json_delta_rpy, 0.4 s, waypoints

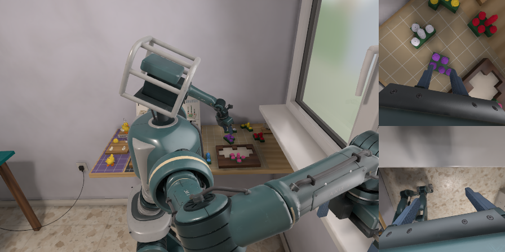R 353 -454 354, 0 0 -100, 0 -100 0, 110. L 440 475 74, 31 12 -94, 39 -92 1, 41. Base. Camera 7 -697 799, 14 87 -48, 98 -19 -6

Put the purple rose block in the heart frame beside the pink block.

{"right": {"position": {"x": -0.1, "y": -0.2, "z": -0.1}}, "left": {"position": {"x": 1.1, "y": -2.0, "z": -20.4}, "rotation": {"roll": 0.3, "pitch": -0.1, "yaw": 0.0}}}
